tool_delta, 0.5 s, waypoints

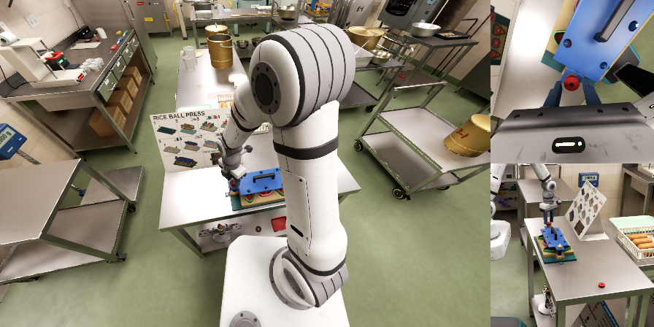R -51 619 395, 0 100 0, 72 0 -69, 41. Camera 735, 0 78 62, 100 0 0

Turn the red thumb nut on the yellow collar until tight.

R500500501500500381500
